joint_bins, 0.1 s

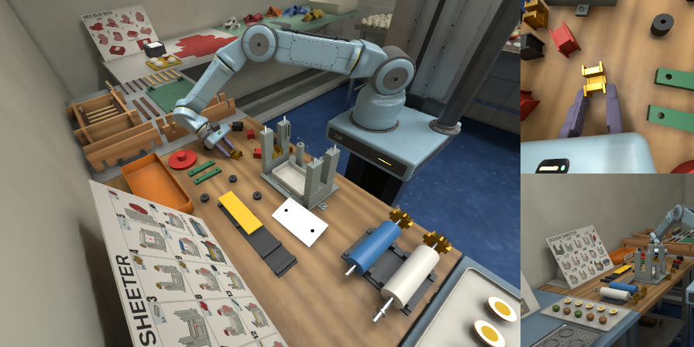R joints 42 71 12 63 -19 110 -6, 536 -248 17, -28 73 -63, 94 35 0, 28. Torso joints 540. Base. Camera 815 343 539, -41 -59 -70, -78 62 -6

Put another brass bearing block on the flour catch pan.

128 127 128 129 128 128 128 6 128 128 128 128
